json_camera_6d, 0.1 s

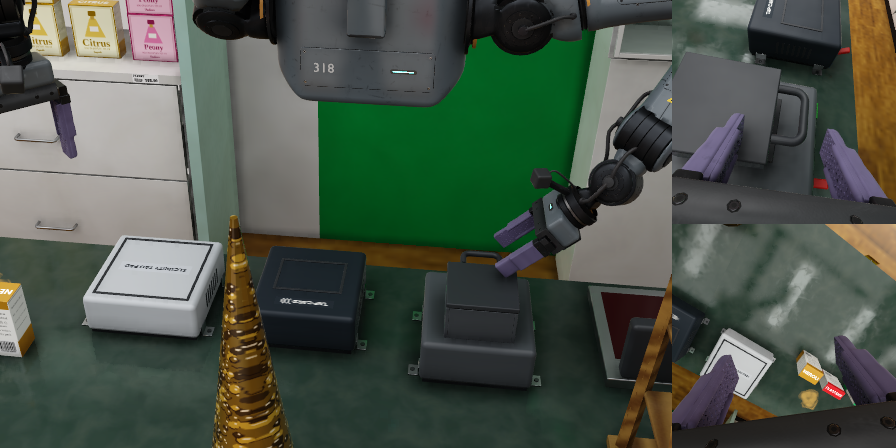R -385 -83 1040, 3 86 51, -81 32 -49, 94. L 278 46 1364, -72 52 46, 13 -54 83, 75. Camera 960, 0 -84 -55
{"right": {"position": [-0.385, -0.083, 1.040], "rotation": [0.590, 0.391, -0.706, -0.807, 0.323, -0.495], "gripper": 0.094}, "left": {"position": [0.278, 0.046, 1.364], "rotation": [-0.683, -0.657, -0.319, 0.133, -0.542, 0.830], "gripper": 0.075}}

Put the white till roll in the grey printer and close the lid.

{"right": {"position": [-0.386, -0.083, 1.040], "rotation": [0.590, 0.391, -0.706, -0.807, 0.323, -0.495], "gripper": 0.094}, "left": {"position": [0.278, 0.049, 1.366], "rotation": [-0.686, -0.653, -0.320, 0.132, -0.544, 0.828], "gripper": 0.075}}
